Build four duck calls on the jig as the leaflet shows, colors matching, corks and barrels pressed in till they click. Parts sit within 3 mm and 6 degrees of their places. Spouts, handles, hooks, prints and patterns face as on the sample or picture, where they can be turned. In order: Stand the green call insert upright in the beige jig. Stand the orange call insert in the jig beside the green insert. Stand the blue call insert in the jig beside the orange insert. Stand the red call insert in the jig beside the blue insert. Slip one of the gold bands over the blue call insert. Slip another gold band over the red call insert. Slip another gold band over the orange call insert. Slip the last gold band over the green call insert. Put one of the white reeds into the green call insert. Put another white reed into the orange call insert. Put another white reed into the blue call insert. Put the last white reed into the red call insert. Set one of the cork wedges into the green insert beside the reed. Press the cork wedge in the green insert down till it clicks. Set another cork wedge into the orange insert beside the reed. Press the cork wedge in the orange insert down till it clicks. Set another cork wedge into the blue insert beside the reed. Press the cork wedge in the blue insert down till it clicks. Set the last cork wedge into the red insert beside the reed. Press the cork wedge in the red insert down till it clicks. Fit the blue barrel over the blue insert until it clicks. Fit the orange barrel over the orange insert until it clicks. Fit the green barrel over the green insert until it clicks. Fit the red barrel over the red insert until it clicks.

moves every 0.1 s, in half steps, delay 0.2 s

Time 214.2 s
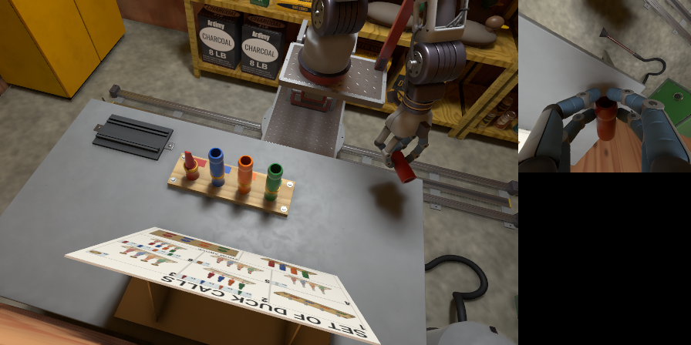C558 R592651361510598485596494526007t518488643i518511643m482524647r482479646e570523437

R384454493518562478500
R379466493518566478500
R377474494520568477500
R374478494517566474500
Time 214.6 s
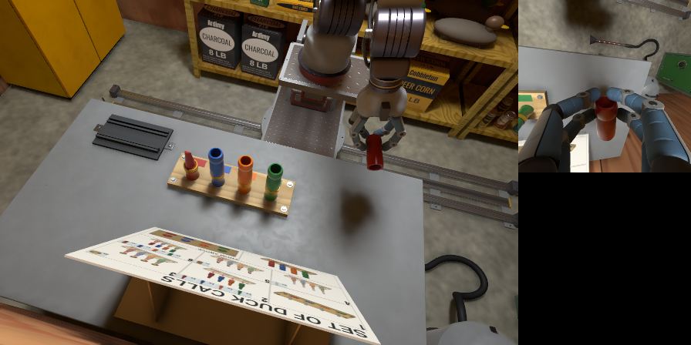C558 R570637360520597489597479485007t518488643i518511643m482524647r482479646e562521445

R374478494516566473500
R374478497515566468500
R376480496513566464500
R374480497511564458500
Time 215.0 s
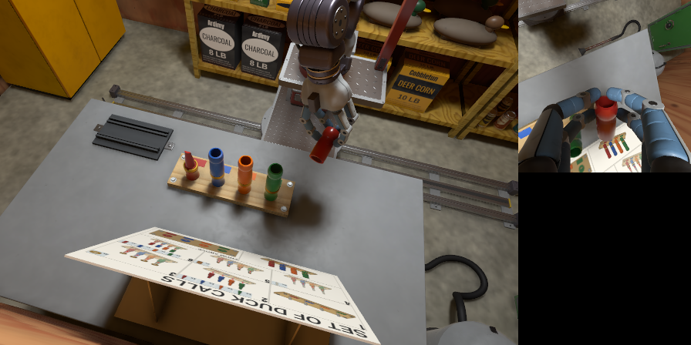C558 R544632359533594488572467439007t518488643i518511643m482524647r482479646e554522441

R374480497510562454500
R374480497507560448500
R376480496508556442500
R376482496507552435500
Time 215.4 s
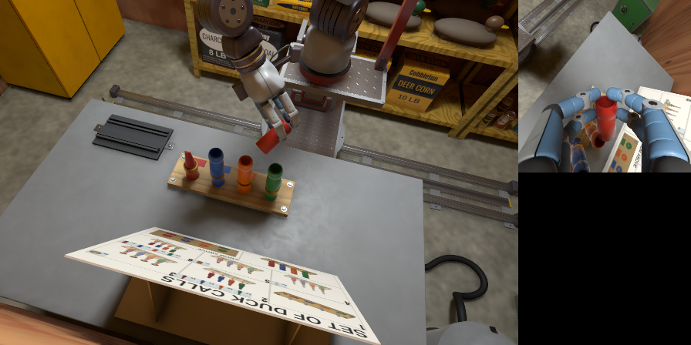C558 R518627358552582476523459412007t518488643i518511643m482524647r482479646e538526436

R377488497508548431500
R380496497510542427500
R384508496511536426500
R398526494511528434500
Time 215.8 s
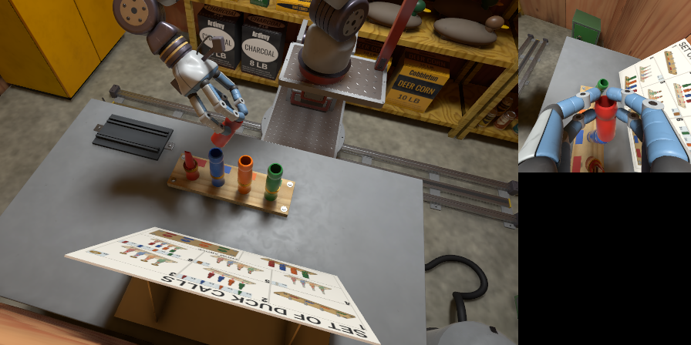C558 R492622357571555455469467411007t518488643i518511643m482524647r482480646e514538432

R421542496509518447500
R453546496505510466500
R480540499502504485500
R496520498500502494500
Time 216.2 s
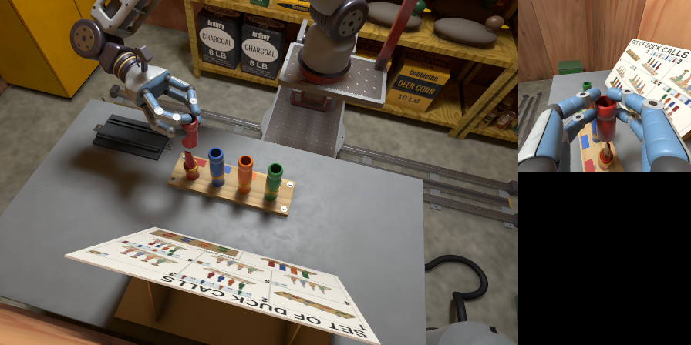C558 R470626356579523443442496419007t518488643i518511643m482524647r482480646e491557428

hold
hold
hold
hold
